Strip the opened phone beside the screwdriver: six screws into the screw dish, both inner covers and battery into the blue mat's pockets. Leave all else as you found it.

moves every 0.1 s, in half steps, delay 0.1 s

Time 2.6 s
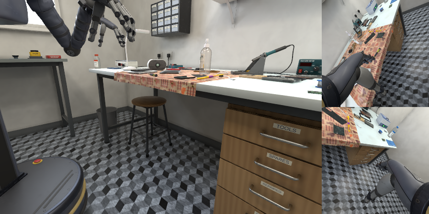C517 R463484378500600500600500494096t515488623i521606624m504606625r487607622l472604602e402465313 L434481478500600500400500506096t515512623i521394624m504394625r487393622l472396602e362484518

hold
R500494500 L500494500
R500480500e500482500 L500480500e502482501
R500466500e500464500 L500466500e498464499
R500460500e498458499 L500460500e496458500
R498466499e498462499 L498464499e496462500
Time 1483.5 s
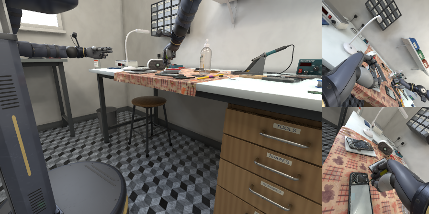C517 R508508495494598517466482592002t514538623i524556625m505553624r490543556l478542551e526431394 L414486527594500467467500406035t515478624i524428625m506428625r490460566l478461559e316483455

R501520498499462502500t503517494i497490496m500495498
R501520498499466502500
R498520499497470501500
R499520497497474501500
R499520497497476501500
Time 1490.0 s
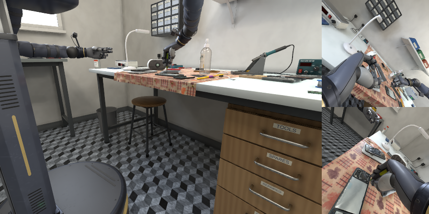C517 R508508495488599511430484569002t515538624i524558625m506553625r490543556l478542551e521440402 L414486528594500467467500406035t515478624i524428625m506428625r490460566l478461559e316483455

R500504500
hold
hold
Rt502513496
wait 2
R500502500t501512496i497489496
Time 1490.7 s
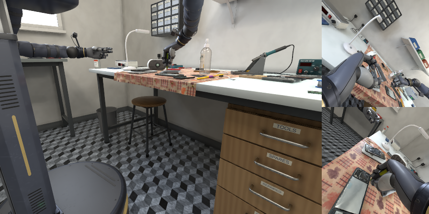C517 R509508495488599511430484569002t515538624i524558625m506553625r490543556l478542551e521440402 L415486528594500467467500406035t515478624i524428625m506428625r490460566l478461559e316483455

R500498500t501511496i498490496m501498499
Rt501510497i498490497m501499500
Rt501509497i498491497
Rt501506498i498493497m500500499
R499500502t501503499i498495498m500500499r500500501
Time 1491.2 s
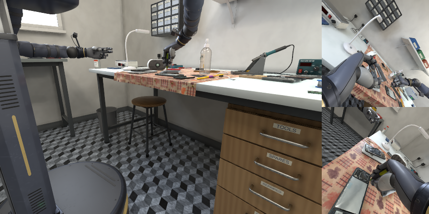C517 R509508495488599510430484569003t515538624i524558626m507554625r490543556l478542551e521440402 L415486528594500467467500406035t515478624i524428625m506428625r490460566l478461559e316483455

R499502502i499496499l500500501
R500506500t500504499i498494498r500499502l500499502
Rt500507498i498492498m500499500l500500501
Rt501509497i498491497m500498499r499500500
Rt501510497l501501499
Rm500498499r500501499
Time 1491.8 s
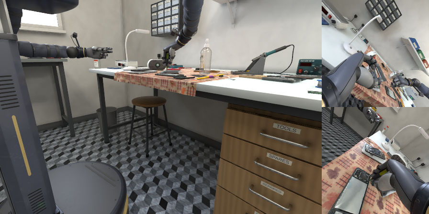C517 R508508495488599511430484569003t515538624i524558626m506553625r490543557l478542552e521440402 L414486528594500467467500406035t515478624i524428625m506428625r490460566l478461559e316483455

Rt501509497i498492497r500501499
Rt501508497i498493497l500500499
Rt501507498m500499500
Rt501506498
Rt501509497i498490497m500498499
Rt501510497
hold
Rt501509497i498492497
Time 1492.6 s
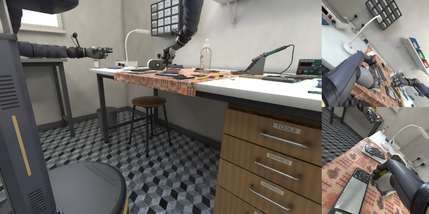C517 R508508495488599511430484569003t515538624i524558626m506553625r490543556l478542551e521440402 L414486528594500467467500406035t515478624i524428625m506428625r490460566l478461559e316483455

hold
Rt501506498i498493497m500499500
R500502500m501500500
R500500500
Rt501508498i498491497m500499500
R502500501t500505499i499493498m499500500
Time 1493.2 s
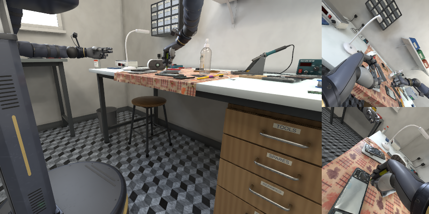C517 R508508495488599511430484569003t515538624i524558625m507554625r490543556l478542551e521440402 L415486528594500467467500406035t515478624i524428625m506428625r490460566l478461559e316483455

hold
R500500500i499494498l500500501
R500504500t500504499i499495498m501501500r500499501
R500506500t501503499l501499502
R500506500i499496499r500499502
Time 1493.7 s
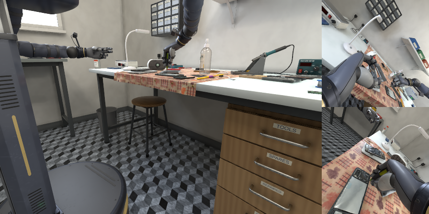C517 R509508495488599511430484569003t515538624i524558625m506554625r490543557l478542551e521440402 L415486528594500467467500406035t515478624i524428625m506428625r490460566l478461559e316483455

hold
Rt501505498i498494498m500499500
Rt501506498i498493497r500500499
Rl500500499
Rt501508498i498492497m500499499l500501499
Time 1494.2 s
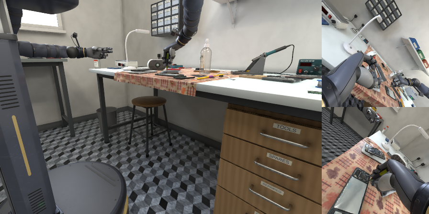C517 R509508495488599511430484569003t515538624i524558625m506554625r490542558l478541552e521440402 L414486528594500467467500406035t515478624i524428625m506428625r490460566l478461559e316483455

Rt501511497i498491497m500497499r500501499l500501499
Rt501511496m500497498r500501499
Ri498490497m500497499r500501499l500500499
Rt501509497i498492497m500498499r500500499
hold
Rt501508497
Rt501508498m500499500
hold
Rt501509497i498491497m500498499
R501504498i498492497
R501502498t501507498i498493498m500499500
hold
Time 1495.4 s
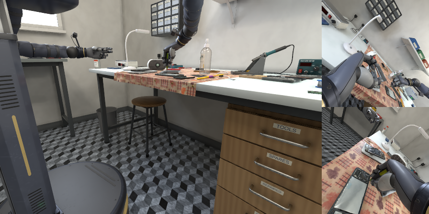C517 R509508495488599511430484569003t515538624i525558625m506553625r490543556l478542551e521440402 L415486528594500467467500406035t515478624i524428625m506428625r490460566l478461559e316483455

R500500500t501506498
Rm500499499
R500498500t501504499i498495498m500500499r500500501l501500501
Rt501503499r500499502l501500502
R500496500t501504499l501499502
Rt501507498i499493498m500499500
Rt501510497i498491497m500498499r500500499
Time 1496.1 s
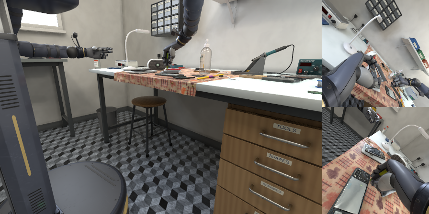C517 R509507495488599510430484569004t515537624i524558626m506554625r490542558l478541552e521440402 L415486528594500467467500406035t515478624i524428625m506428625r490460566l478461559e316483455

Rt501508497i498492497r500501498l500501499
Rt501507498i498493498m500499500
Rt501506498i499494498l500501499
Rt501507498i499492497
Rt501506498i499493497
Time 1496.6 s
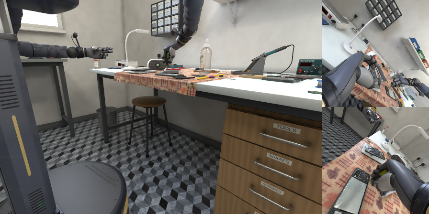C517 R509507495488599510430484569003t515538624i524558626m506553625r490543557l478542552e521440402 L415486528594500467467500406035t515478624i524428625m506428625r490460566l478461559e316483455

Ri498494498
Rt501505499i498495498m500500499r500500501
Rt501506499i498493498
hold
hold
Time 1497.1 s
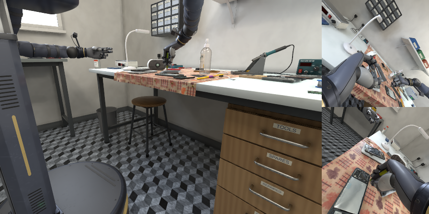C517 R509507495488599510430484569003t515537624i524558626m506553625r490543557l478542552e521440402 L415486528594500467467500406035t515478624i524428625m506428625r490460566l478461559e316483455

Rt501505498i498494498
Rt501504498i499495498l501499501
Rt501503499i499496498m500500501r500499501l501499502
Rt501505499i499495498r500499502
R500498500t501509497i498492497m500498499r500499501
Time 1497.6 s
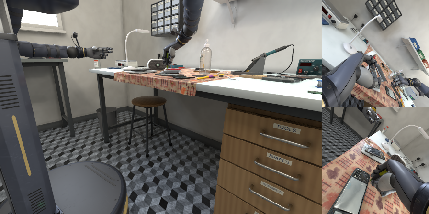C517 R509507495488599510430484569004t515537624i524558626m506554625r490543558l479541552e521440402 L415486528594500467467500406035t515478624i524428625m506428625r490460566l478461559e316483455

R500496500t501510497i498491497m500497498r500500499l500500499
R500494500t501508498i498493498m500498499r499501498l500501498
Ri498492498
R501496498t501507498i498493498m500499500r500501498
R501494498t501505499i499494498m501500500
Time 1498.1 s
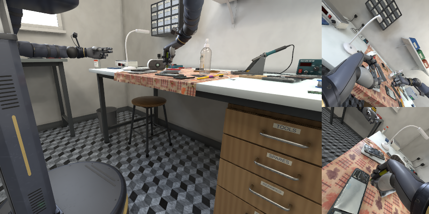C517 R509506495488599510429484569003t515538624i524558626m506553625r490543557l478541552e521439402 L415486528594500467467500406035t515478624i524428625m506428625r490460566l478461559e316483455

Rt501504499i499495498r500499500
Rt501503499i499496498m500501500r500499502l500499502
Rt500502499r500499503
Rt500501499i499497499r500499503l501499503
Rt500502499i499496499r500499503l501499503
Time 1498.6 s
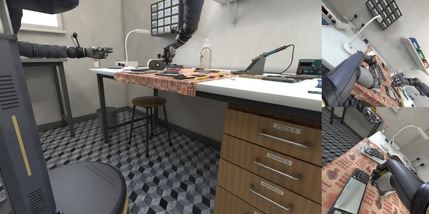C517 R509505495488599510430484569004t515537624i524559626m506554625r490542558l478541553e522439402 L415486528594500467467500406035t515478624i524428625m506428625r490460566l478461559e316483455

Rt501504499i499494499m500499500
Rt501508498i498492498m500498499r500501500l500500499
Rr500501497
Rt501507498i498494498l500501498
Rt501505499i499495498m501500500l500501498
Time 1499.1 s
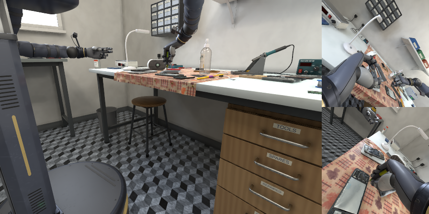C517 R509505495488599510430484569003t515538624i524558626m506553625r490542560l478540554e522439402 L415486528594500467467500406035t515478624i524428625m506428625r490460566l478461559e316483455

Rt501504499l500501500
Ri499495498r500500501l501500501
Rt500503499i499496499
Rt500502499m500501500r500499502l501499502
R503494492503508499500i499497499r500499503l500499502
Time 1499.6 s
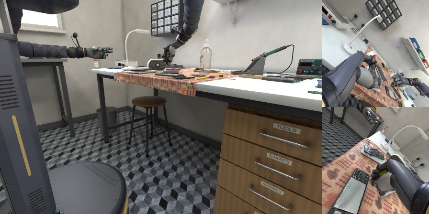C517 R509505495488599510430484569004t515537624i524559626m507554625r490542559l479541554e522439402 L415486528594500467467500406035t515478624i524428625m506428625r490460566l478461559e316483455

R505492484504520500500t500502500l500499502
R509494475504528500500t500503499i499496498r500500502
R510498470504534500500t500504499i499494498m500499500e518480443
R510500470504536500500i499495499r500500499
R510500473504536500500t501505498i498494498l500501499
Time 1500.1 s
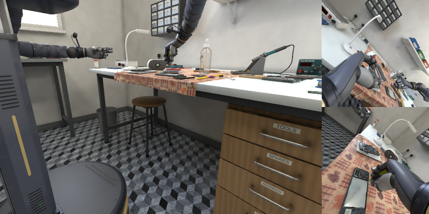C517 R511504490491598516448481583004t515537624i525558626m506554625r490541562l479540556e525436391 L415486528594500467467500406035t515478624i524428625m506428625r490460566l478461559e316483455

R510500473504536500500t501504499i498495499
R510500473503534502500
R508500477503530502500
R506500480503526502500i499495498
R505500482503524502500t501503499i499496498m500501500
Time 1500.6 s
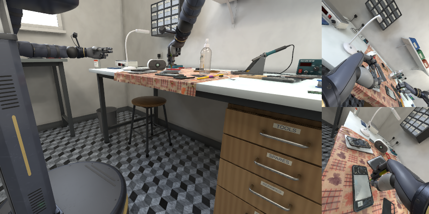C517 R514504483497597522476478595004t515537624i524558626m506553625r490541561l478540555e528429379 L415486528594500467467500406035t515478624i524428625m506428625r490460566l478461559e316483455

R503500481502524501500
R506500480502526501500t500502499i499497499r500500501l501499501
R510502478504530500500t500504499i499494498
R512502474504534500500t501506499m500499500r499500500l501500500
R513500473504536500500t501507498i498493497m500498499r499501498l500501498
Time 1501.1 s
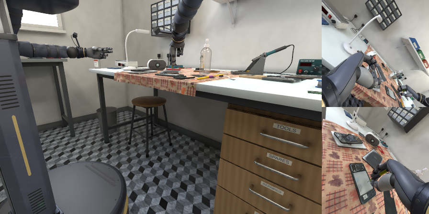C517 R515505477501597525501475597004t515537624i524558626m506554625r490541562l479540556e526433370 L415486528594500467467500406035t515478624i524428625m506428625r490460566l478461559e316483455

R512498474504538500500i498493498r500500497
R512500474504538500500t501505498i498495498m500499499r500501497l500500498
R509500475504536500500l500500499
R509500475504536500500i499494498
R509500475504536500500t501508498i499492498m500499500l500501499
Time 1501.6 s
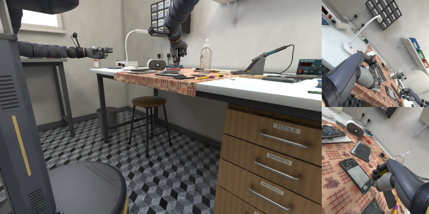C517 R519504470510596527535471589003t515537624i524559626m506553625r490542558l478541553e520443359 L415486528594500467467500406035t515478624i524428625m506428625r490460566l478461559e316483455

R509502475504536500500t501509497i498491497m500498499r500501499
R509502475503536502500t501510497r500501498l500501498
R510500473503536502500t501508497i498493497m500498499e493512496
R510500473503536499500t501507498i499493498m500499500
R507500474503534499500
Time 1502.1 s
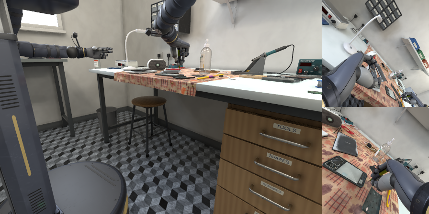C517 R522504463518595526564468570003t515538624i524558626m506553625r490543557l478542551e517448355 L415486528594500467467500406035t515478624i524428625m506428625r490460566l478461559e316483456

R507500474504534500500t502509497i498491497m500498499
R507500478502530501500t502508498i498493497
R505502489500516500500t501506499i498494498m500499500
Rm501500500
R500500500t501505499i499494498r500500501l501499501
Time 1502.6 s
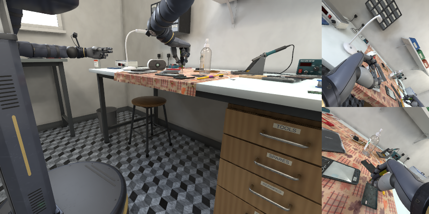C517 R524505457524594524578467553003t515538624i524558626m506553625r490543556l478542551e515453356 L415486528594500467467500406035t515478624i524428625m506428625r490460566l478461559e316483456

Rt501504499i499495498m500501500r500499502
Rt501503499i499496499l501499502
R500500500500502500500t500502499r500499503l501499503
R504500491502514501500i499497499r500499503
R507500481503526502500t500501500r500499503l500499503
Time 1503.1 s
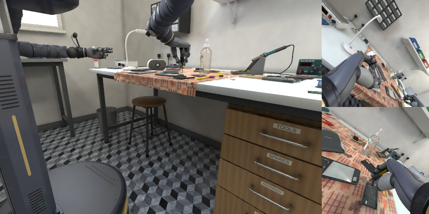C517 R524505457524594523580467551004t515537624i524559626m506554625r490541560l479540554e514453356 L415486528594500467467500406035t515478624i524428625m506428625r490460566l478461559e316483456

R509500475504534500500r500499503
R509500475504536500500t501503499i499496499
R509500475503536502500r500500501e490518515
R509502475502536501500t501502499
R507506481503528499500
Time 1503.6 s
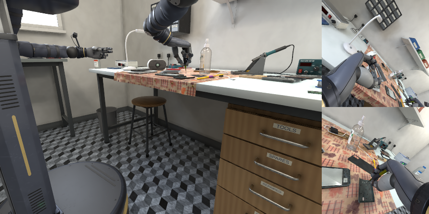C517 R527505450529594518592467521004t515537624i524559626m506554625r490540563l478539556e512458358 L415486528594500467467500406035t515478624i524428625m506428625r490460566l478461559e316483456

R506512487503520499500t500504499i499495498
R504516491500512500500t501505499i498494498m500499500r500500499
R501518498t501506499r500501498l500501499
R500514500m500499499l501501498
R500508500t501505499r500501498
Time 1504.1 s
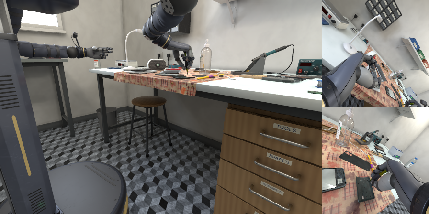C517 R528508447532594515594467509003t515537625i524558626m506553625r490541562l478540556e509462360 L415486528594500467467500406035t515478624i524428625m506428625r490460566l478461559e316483455

R500506500t501503499i499495499m500501500
R500506500t501502499i499496499
R504502505493500507500r500499501l500500501
R511498509484498518500t500502499
R514498511480498523500i500497499r500499502l500499502
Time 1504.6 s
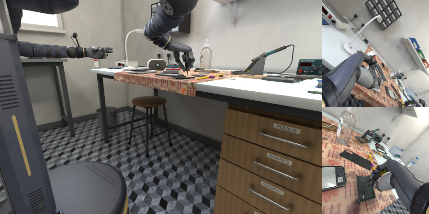C517 R529510448528595512595471510004t515537624i524559626m506554625r490541561l479540555e509463360 L415486528594500467467500406035t515478624i524428625m506428625r490460566l478461559e316483455

R514498511479498525500t500503499i499496498
R512500510479498525500t501505499i499494498m500499500
R511502512480498523500t501506499r499501499l500501499e513490535
R513502513479498522500t501508498i498492497m500498499r499501498l500501498
R514504511479500522500t501507498i499494498r500500497
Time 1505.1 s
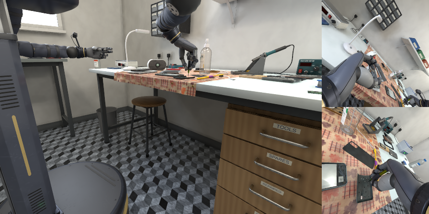C517 R531509450506600493599496515003t515538624i524558626m506553625r490541562l479540556e513460368 L415486528594500467467500406035t515478624i524428625m506428625r490460566l478461559e316483455

R512504510480500523500t501505498m500499499r500501497l500501498
R512504510480498523500t501504499i499495499m500500501
R509504508487498516500t501503499m501501500r500501500l501500500
R503502502t501504499r500500501
Rt502504499i499496498
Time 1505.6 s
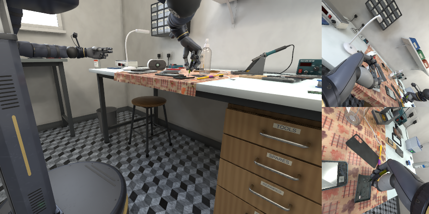C517 R534510453488596477597516515004t515537624i524558626m506554625r490542559l479541554e514460378 L415486528594500467467500406035t515478624i524428625m506428625r490460566l478461559e316483455

Rt501503499i499497498r500499501l500499501
Ri499497499r500499502l500499502
Rt501504499i498495498
Rt501507498i498493498m500498500r500501500l501500500
Rr500501498l500501498
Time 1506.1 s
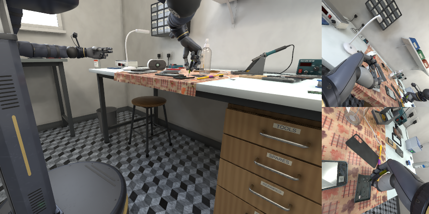C517 R534510452488597477598516515004t515537624i524558626m507554625r490541562l479540556e514459378 L415486528594500467467500406035t515478624i524428625m506428625r490460566l478461559e316483455

Rt502507498
Ri499494498r500501497l500501498
R498502499t501506499i499495499m499500500
R497502498t501505499m500501500r499500500
R497502498t501504499l500500501
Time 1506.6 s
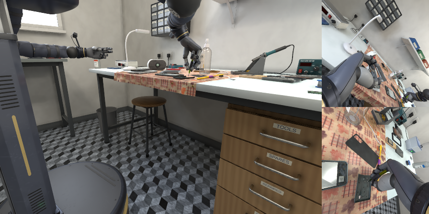C517 R533510452488597477598516515003t515537624i524558626m506553625r490542558l478541553e514459378 L415486528594500467467500406035t515478624i524428625m506428625r490460566l478461559e316483455

R496500495i499495498
R496498495t501503499i499496498r500500501l501499501
R494494494502500497500r500499502l501499501
R493488493506500490500t501502499i499497499l501499502
R493486493510502488500i499496499r500499502
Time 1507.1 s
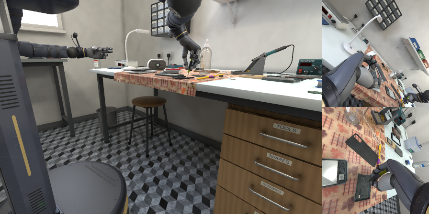C517 R532509451490597479598513516004t515537624i524559626m506554625r490541560l479540555e514459377 L415486528594500467467500406035t515478624i524428625m506428625r490460566l478461559e316483455

R493486493510502488500t501504499i499495499r500500501
R495490497509500489500t501507498i498493497m500499499l500500499
R497496498t501509497i498492497m500498499r500501498l500501498
Rt501508498i498494498r500500497
Rt501509498i498492498r500501497l501501498
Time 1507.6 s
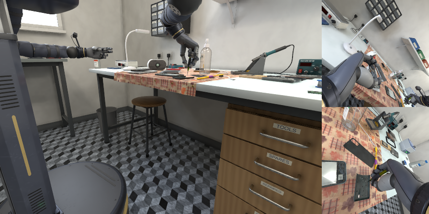C517 R531506450498599486599504516003t515538624i524558626m506553625r490541561l478540555e514459372 L415486528594500467467500406035t515478624i524428625m506428625r490460566l478461559e316483455

Rt502510497i498491497m500498499r500501497l500501498
Rt501508497i499493497l500501498
Rt501506498i499494498m500499500r500501498
Rt501504499i499495498r500501500
Rr500500501l501499501
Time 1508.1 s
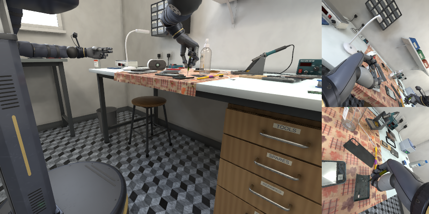C517 R531506450498599486599504516003t515538624i525558626m506554625r490542557l478542552e514459372 L415486528594500467467500406035t515478624i524428625m506428625r490460566l478461559e316483455

Rt501504499m500500499r500499502
Rt501504499i498496499m500501500r500499502l501499502
Rt501503499r500499502
Rt501504499i498495499l500500502
Ri499494498m500499500l500500501
hold
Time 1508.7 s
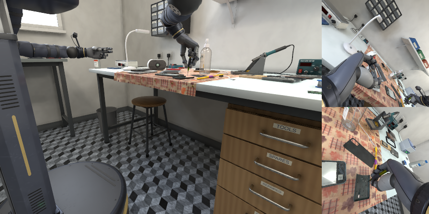C517 R531506450498599486599504516004t515537624i524559626m506554625r490541560l479540555e514459372 L415486528594500467467500406035t515478624i524428625m506428625r490460566l478461559e316483455

R497498505i499495498m500501500
R489490517501498498500t501503499i499496499
R479484532504498498500r500500501l501499501
R469490549505496496500t501504499m500499500
R462498559506494494500t501505499i499494498e491516551
